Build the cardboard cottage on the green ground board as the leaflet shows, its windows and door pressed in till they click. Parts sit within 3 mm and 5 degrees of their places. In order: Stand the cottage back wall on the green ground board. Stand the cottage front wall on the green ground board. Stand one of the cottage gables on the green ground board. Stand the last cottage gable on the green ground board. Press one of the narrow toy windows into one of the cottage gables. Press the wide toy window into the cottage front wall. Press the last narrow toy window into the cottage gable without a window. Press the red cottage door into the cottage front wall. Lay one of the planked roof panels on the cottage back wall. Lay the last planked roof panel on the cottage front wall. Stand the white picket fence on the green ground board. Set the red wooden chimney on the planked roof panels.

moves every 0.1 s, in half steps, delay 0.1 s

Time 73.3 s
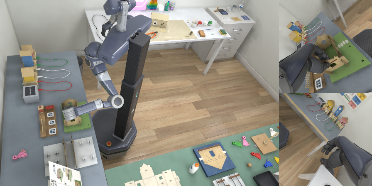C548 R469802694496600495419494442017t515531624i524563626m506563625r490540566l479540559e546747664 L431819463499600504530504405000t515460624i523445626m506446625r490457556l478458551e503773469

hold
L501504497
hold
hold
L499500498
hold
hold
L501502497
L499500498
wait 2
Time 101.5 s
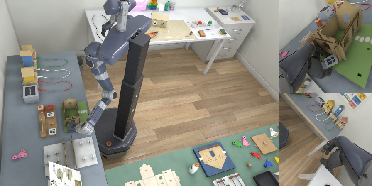C548 R469802694496600495419494442017t515531624i524563626m506563625r490540566l479540559e546747664 L437844454500597526595508469026t515481624i515424626m506457574r490460566l479461559e493790497

Lt500496500i500505499
Lt500495500i500506499
Lt500495500i500506500
Lt500496500
Lt500497500i500503500m500500499r500500499
Lt500496499i500504499m500500497r500500497l500500498
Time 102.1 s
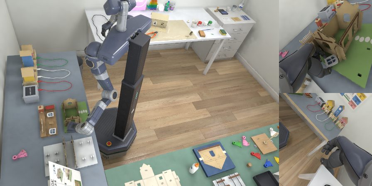C548 R469802694496600495419494442017t515531624i524563626m506563625r490540566l479540559e546747664 L437843454500597526595508469020t515477625i515428626m506457574r490460566l479461559e493790497

Lt501494499i501507499
Lm500500497r500500497l501500497
Lt500495499m500500497r500500497
Lm500500497r500499498l500499498
Lr500499498
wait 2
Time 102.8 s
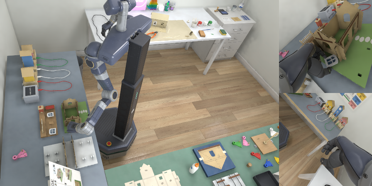C548 R469802694496600495419494442017t515531624i524563626m506563625r490540566l479540559e546747664 L437843454500597526595508469019t515477624i515428626m506457568r490459561l479460555e493790497

L502498499
L501496497
L502496495500504500500
L506496490500510500500i500505499m500499499r499499500l500500499
L511496487500518500500
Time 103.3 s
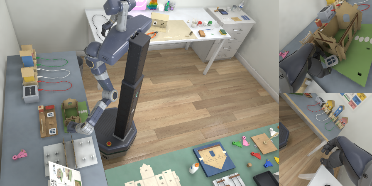C548 R469802694496600495419494442017t515531624i524563626m506563625r490540566l479540559e546747664 L437843453501597526594508466020t515477624i515429626m506456568r490459560l478460555e494789495

L514496485500524500500
L519498494500528500500t501495500m500500501l501500500
L525500504500528500500
L529500511500526500500
L530500513500526500500
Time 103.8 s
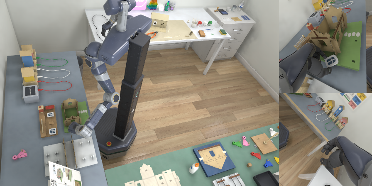C548 R469802694496600495419494442017t515531624i524563626m506563625r490540566l479540559e546747664 L444842453507597524582508444020t515477625i515429626m506456568r490459560l479460554e497786487

L528500514501526502500
L526500513500524500500
L522502515500522500500e517488493
L519502517500518500500e518486492
L517500518502516499500e518486495
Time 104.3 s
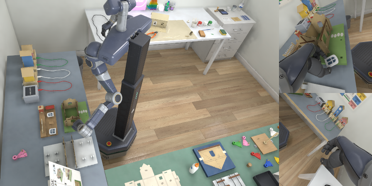C548 R469802694496600495419494442017t515531624i524563626m506563625r490540566l479540559e546747664 L450842457512597522569508428020t515478625i515429625m506456568r490459560l479460554e501783485

L511502519502514499500e514490497
L508506514500510500500e511490496
L504508507500506500500e509492495
L502506503e504496495
hold
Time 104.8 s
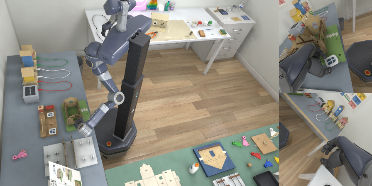C548 R469802694496600495419494442017t515531624i524563626m506563625r490540566l479540559e546747664 L452843460514597521563508422020t515478625i515429625m506456568r490459560l479460554e504780484

hold
L499500494
L496500489
L497498486
L498496485
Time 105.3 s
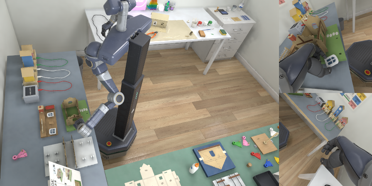C548 R469802694496600495419494442017t515531624i524563626m506563625r490540566l479540559e546747664 L452843459514597521563508422020t515478625i515429626m506456568r490459560l479460554e503780482

L504492479
L509490474
L510490473500496500500
L512492473500490500500
L515496473500482500500t500494499
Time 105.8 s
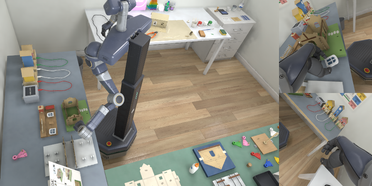C548 R469802694496600495419494442017t515531624i524563626m506563625r490540566l479540559e546747664 L454841452513597522565508425020t515478625i515429626m506456568r490459560l479460554e504778478

L516498472500474500500
L519498473500468500500
L520498470500466500500
L520500470500466500500
L520500470499464498500
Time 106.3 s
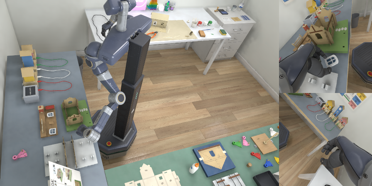C548 R469802694496600495419494442017t515531624i524563626m506563625r490540566l479540559e546747664 L458840445507597525584508446020t515477625i515429626m506456568r490459560l479460554e506778481

L520500470499464498500
L520500470500466500500
L520500470500466500500
L518500471500466500500
L515506478500472500500
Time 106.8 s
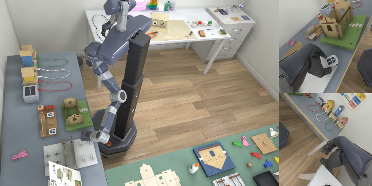C548 R469802694496600495419494442017t515531624i524563626m506563625r490540566l479540559e546747664 L463840437499597526597508477020t515477625i515429626m506456568r490459560l479460554e507779486

L509516483500480500500
L506524490
L502526496499496498500
L499522498
L499516498
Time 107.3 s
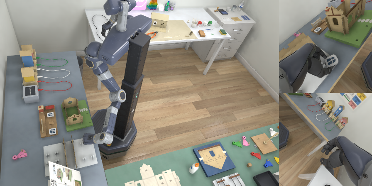C548 R469802694496600495419494442017t515531624i524563626m506563625r490540566l479540559e546747664 L465845435497597525599507487020t515477625i515429626m506456568r490459560l479460554e506780486

hold
Lt499495499
hold
hold
L500502500
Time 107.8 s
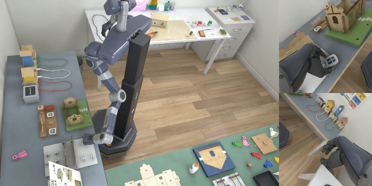C548 R469802694496600495419494442017t515531624i524563626m506563625r490540566l479540559e546747664 L465846435497597525599506487020t516477624i515429626m506456568r490459560l479460554e506780486

L500498500501500502500t498495499i501506499
L502496499501492502500m500500499
L503496498500484500500
L506498499500478500500
L507500501500478500500
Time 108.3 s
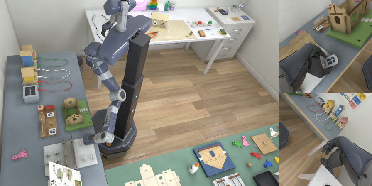C548 R469802694496600495419494442017t515531624i524563626m506563625r490540566l479540559e546747664 L465845435494597525600507497020t514477624i515429626m506456567r490459560l479460554e506781490

L507502501500480500500
L504504500500484500500
L500508500t501495499i500505499m500500501
L499510498
hold
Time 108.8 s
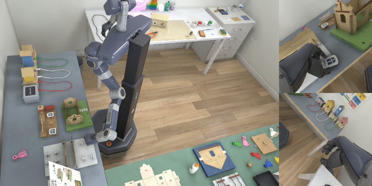C548 R469802694496600495419494442017t515531624i524563626m506563625r490540566l479540559e546747664 L466846435491597524599507508020t514477624i515429625m506456568r490459560l479460554e506783495

hold
hold
Lt501496500i500504500
Lt500499500i500501500
Lt500501500i500499500
Lt500502500i500498500
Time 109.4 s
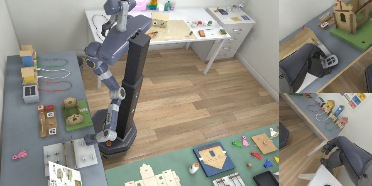C548 R469802694496600495419494442017t515531624i524563626m506563625r490540566l479540559e546747664 L466846435491597524599507508021t514478625i515428626m506456568r490459560l479460554e506783494

Lt500503500i500497500
Lt500504500i500496500
Lt500506500i500494500m500500503r500500502l500500502
Lt501505500m500501504l500501504
Lm500500504r500500502
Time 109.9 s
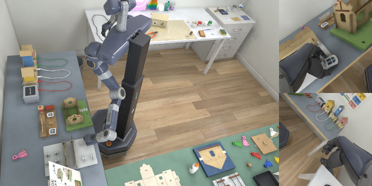C548 R469802694496600495419494442017t515531624i524563626m506563625r490540566l479540559e546747664 L466846435491597524599507508029t514483625i515422626m506456570r490459561l478460556e506783494

Lm500500503r500500502
Lr500500502l501500502
Lr500500502
Lm500500501
Lr500501501e486510503
Le476516507
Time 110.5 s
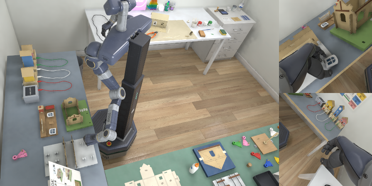C548 R469802694496600495419494442017t515531624i524563626m506563625r490540566l479540559e546747664 L466846435491597524599507508032t515485625i515421626m506456574r490459565l479461560e505783495

Lr500501501e475516505
L500492500
L500476500
L501468502495498498500
L500472504485496497500
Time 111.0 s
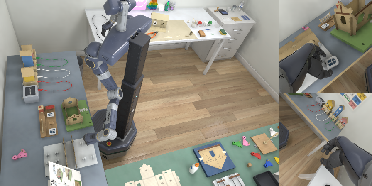C548 R469802694496600495419494442017t515531624i524563626m506563625r490540566l479540559e546747664 L466842435492597522599507509032t515485625i515421626m506456574r490460566l479461560e502786497

L500478509476494498500
L498482513469492497500
L498484513466492496500e448524575
L499484510468492495500e445518570
L499486510468492495500e453510568
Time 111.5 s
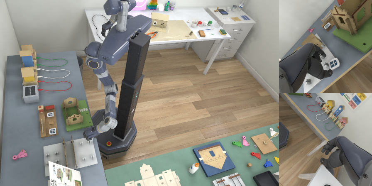C548 R469802694496600495419494442017t515531624i524563626m506563625r490540566l479540559e546747664 L466837438494600493599507514032t515485625i515421626m506456574r490460566l479461560e491791516

L500490509468492495500e472498569
L502494508469492497500e500484573
L500500512469492497500e516472576
L498504513466492496500
L498506513466492496500
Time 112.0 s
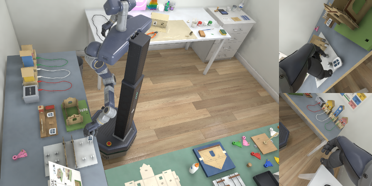C548 R469802694496600495419494442017t515531624i524563626m506563625r490540566l479540559e546747664 L466835439500592461598508519032t515485625i515421626m506456574r490460566l479461560e489787536

L497506511469492497500
L496506509473492497500
L499506507478494498500
L500504504486496499500
L500502500493498499500
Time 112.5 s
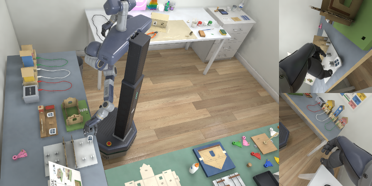C548 R469802694496600495419494442017t515531624i524563626m506563625r490540566l479540559e546747664 L466836441505581441597511523032t515485625i515421626m506456574r490460566l479461560e489780549

hold
hold
hold
Lt500503500i501497500m500500503
Lt500510501i503488501m499497520
Lt500519500i505481500m498475542
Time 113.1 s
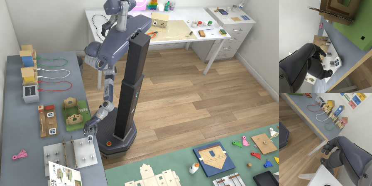C548 R469802694496600495419494442017t515531624i524563626m506563625r490540566l479540559e546747664 L466836441505580441597511523038t515489625i516416626m506457581r490460566l479461560e488780549

Lt500522498i506482499m499451544
Lt500517498i506486498m501443528
Lm502464507
Lm501482500
hold
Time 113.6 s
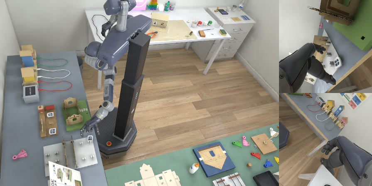C548 R469802694496600495419494442017t515531624i524563626m506563625r490540566l479540559e546747664 L466836441505580441597511523096t515512623i523394624m506397625r490460566l479461560e488780549

L502502499t500497501i500503501m500505500
L502512499498502501500t500489501i500511501m500512500
L502526499t500484501i500511501m500512500
L501532497500502500500i500511499m500512500
L499532498t500489500i500510500m500512500
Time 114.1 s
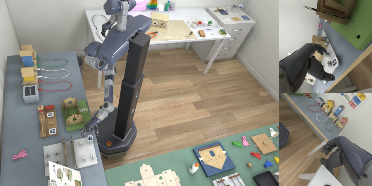C548 R469802694496600495419494442017t515531624i524563626m506563625r490540566l479540559e546747664 L466840441504580440597512522074t515497624i523407626m506408625r490460566l479461560e488781548

L499530498t500488500i500511500m500512500
L501526497t500493500i500505500m500505500
L501516497t500495500i500504500m500504500
Lt500501500i500501500m500501500
Lt501496500i500503500m500503500r500500498l500500498
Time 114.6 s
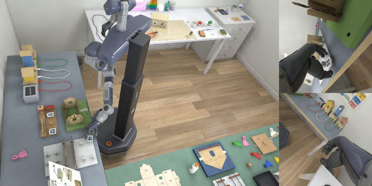C548 R469802694496600495419494442017t515531624i524563626m506563625r490540566l479540559e546747664 L466845441504580440597512522052t515486624i523419625m506421625r490460565l479461559e487782547

Lt501500500i501500500m500501500r501500500l500501500
Lt500495500i500502500m500503500r500500499l500500499
Lt499500500i500502500m501500500r500500501l500500501
L501504497t499500500
Lt500501500m500499500
hold
Lt500497500i500503500m500504500
Lt500495500i500505500m500505500
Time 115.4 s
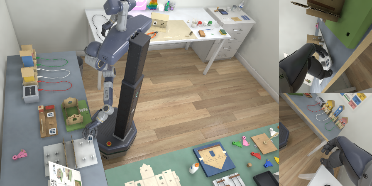C548 R469802694496600495419494442017t515531624i524563626m506563625r490540566l479540559e546747664 L466846441504580440597511521048t515485624i524421626m506422625r490460566l478461560e487782546

Li500505500m500505500
Lt500496500i500505500m500505500
Lt500496500i500505500m500505500
Lt500496500i500505500m500505500
Lt500496500i500506500m500505500
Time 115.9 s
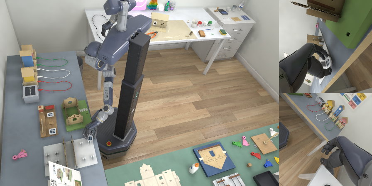C548 R469802694496600495419494442017t515531624i524563626m506563625r490540566l479540559e546747664 L466846441504580440597512521034t515478625i524429626m506430625r490460566l478461560e487782546

Lt500499500i500503500m500505500
Lt500501500i500501500m500505500
Lm500505500
Lm500505500
Lt500499500m500505500
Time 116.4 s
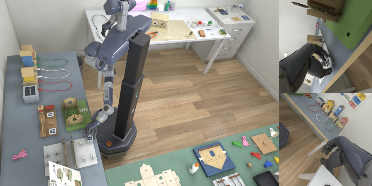C548 R469802694496600495419494442017t515531624i524563626m506563625r490540566l479540559e546747664 L466845441504580440597512522031t515479625i524429626m506438625r490460566l478461560e487782546

Lm500505500
Lm500505500
Lm500505500
Lm500505500
Lt501496499i500503499m500501499
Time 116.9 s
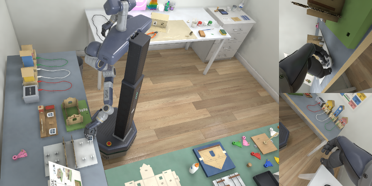C548 R469802694496600495419494442017t515531624i524563626m506563625r490540566l479540559e546747664 L466846441504580440597512522026t515479625i523429626m506446626r490460566l478461560e487782546

L503502498499500503500t501493499i500505499m500501499r500500499l500500498
Lr500500497l501500497
hold
Lr500500497l501499498
Lr500499498
Ll500499499
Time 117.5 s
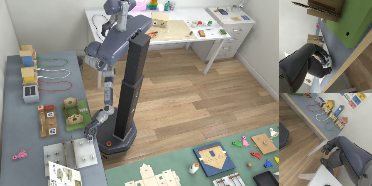C548 R469802694496600495419494442017t515531624i524563626m506563625r490540566l479540559e546747664 L466846441503580440597513522024t515477624i524429626m506447625r490459562l479460556e487782546

hold
L499500498
L499494498
L501484497
L502470499505500502500
L501460502514500504500
L501470502517500506500
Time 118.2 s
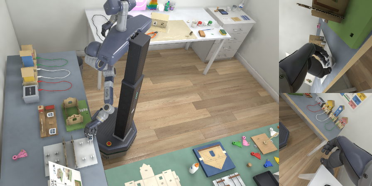C548 R469802694496600495419494442017t515531624i524563626m506563625r490540566l479540559e546747664 L466841442502581442597513522024t515477624i524429626m506447625r490459562l479460556e489781547

L501488502518500508500
L502496503524498510500e503512480
L501498506531498510500
L498496505534500511500
L497496506536500512500
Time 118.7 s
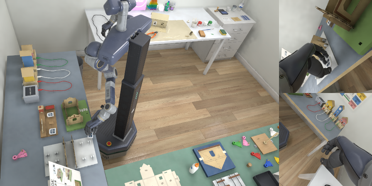C548 R469802694496600495419494442017t515531624i524563626m506563625r490540566l479540559e546747664 L466838444495592462595515526024t515477624i524429626m506447625r490459562l479460556e491784541

L495494507536498512500
L494494506536498512500
L491494505535498510500
L490492506535498510500
L490492506535498510500
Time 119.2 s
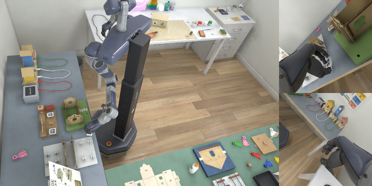C548 R469802694496600495419494442017t515531624i524563626m506563625r490540566l479540559e546747664 L464836448486599495593515532024t515477624i524429626m506447625r490459562l479460556e492788530

L489492504537496509500
L486492503537496509500
L483490503535498510500
L481490504537498509500
L482490505536496507500
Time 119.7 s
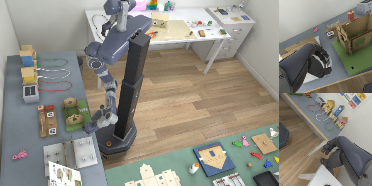C548 R469802694496600495419494442017t515531624i524563626m506563625r490540566l479540559e546747664 L460833451477593528591511539024t515477624i524430626m506447625r490459562l479460556e494790518

L480490505536496507500
L477488504536496507500
L477488504536496507500
L475488505536496507500
L472488504536496507500
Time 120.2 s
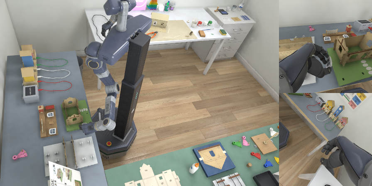C548 R469802694496600495419494442017t515531624i524563626m506563625r490540566l479540559e546747664 L453829454470577557589502545024t515477624i524430626m506447625r490459562l479460556e497789509

L472486504535496505500
L472486504535496505500
L474488503532496505500
L477490504527498503500
L478496506523498503500
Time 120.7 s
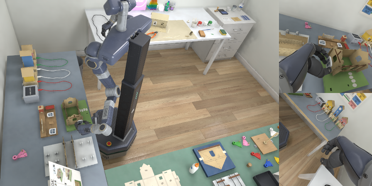C548 R469802694496600495419494442017t515531624i524563626m506563625r490540566l479540559e546747664 L446825456465553577588491547024t515477624i524430626m506447625r490459562l479460556e498789502

L471512510520498503500
L465530515515498503500
L468534516510498501500
L477530513
L490518506t502495499i499505499r500500499l500500499
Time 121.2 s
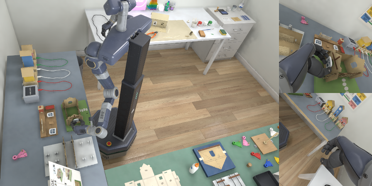C548 R469802694496600495419494442017t515531624i524563626m506563625r490540566l479540559e546747664 L438829460463541583587486546024t515477624i524430626m506447625r490459562l479460556e494790502

hold
hold
hold
L498500501
L498500504499502498500
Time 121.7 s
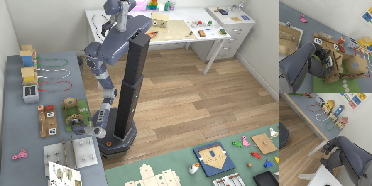C548 R469802694496600495419494442017t515531624i524563626m506563625r490540566l479540559e546747664 L437831461462541583587486547023t516477624i524429626m506447625r490459561l479460555e493791502

hold
L501500502500502500500
L501500502
hold
hold
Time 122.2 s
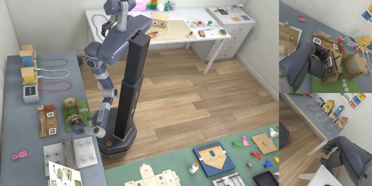C548 R469802694496600495419494442017t515531624i524563626m506563625r490540566l479540559e546747664 L437831462464542583588485545023t516477624i524429626m506447625r490459561l479460555e493791503

L497500499
L496500498
hold
L501502497
L502504499
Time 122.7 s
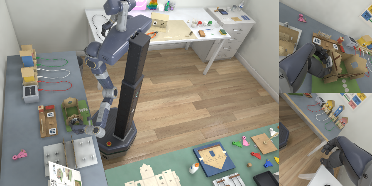C548 R469802694496600495419494442017t515531624i524563626m506563625r490540566l479540559e546747664 L436831462464542583588485545023t516477624i524429626m506447625r490459561l479460555e493791503

L502506499
L500506500
hold
Lt500495499
hold
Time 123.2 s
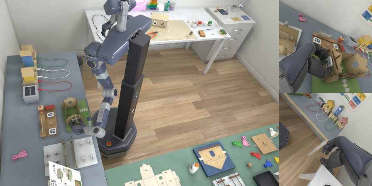C548 R469802694496600495419494442017t515531624i524563626m506563625r490540566l479540559e546747664 L436832462464542583588486545024t516477624i524430626m506447625r490459561l479460555e493791503

hold
L500504500506500503500t499496500i500504499
L500506500515500506500t499497500m500499500l500500501
L500506500517500506500r500500501
L500506500517500506500
L500506500518500508500i499503500r500500502l501501501
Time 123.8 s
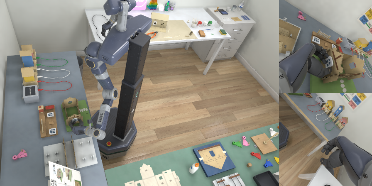C548 R469802694496600495419494442017t515531624i524563626m506563625r490540566l479540559e546747664 L436832462462530587589484544024t515477625i524430625m506447624r490459562l478460556e493790499

L498506501518500508500l501501501
L498504501516500507500
L498502501515500506500l500500501
L500502500509500504500r500500501
hold
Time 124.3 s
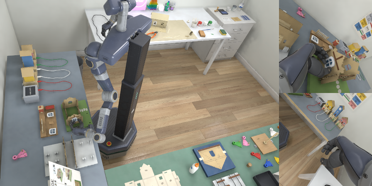C548 R469802694496600495419494442017t515531624i524563626m506563625r490540566l479540559e546747664 L436833463461516591589484542022t515476625i524431626m506447624r490459563l479461557e493789494

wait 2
Lt500499500i500501500
Lt500501500i500499500m500499500
Lt500503500i500498500m500497500
Lt500504500i500496500m500496500
Lt500505500i500495500m500495500
L500500500t500507500i500492500m500480501r500500501l500500501
Lt501507500i500496500m500476501r500500502
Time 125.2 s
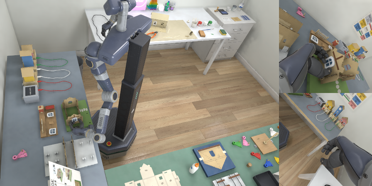C548 R469802694496600495419494442017t515531624i524563626m506563625r490540566l479540559e546747664 L436833463461516591590484542031t514480624i524426626m506442624r490459564l479461557e493790494

Lt501506500i500500499m500478501l500500502
Lt501500500i500502500m500485500
Lt500498500m500500501
Lt500497500i500501500m500507500
Lt500497500
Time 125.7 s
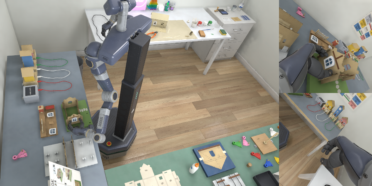C548 R469802694496600495419494442017t515531624i524563626m506563625r490540566l479540559e546747664 L436832463461516591590484541048t515484624i524425626m506418625r490459566l478461559e493790494

Lm500505500
hold
R500494496500502500500 L501498497
R500474484499510503500 L509486488
R501450469500518504500 L519468478
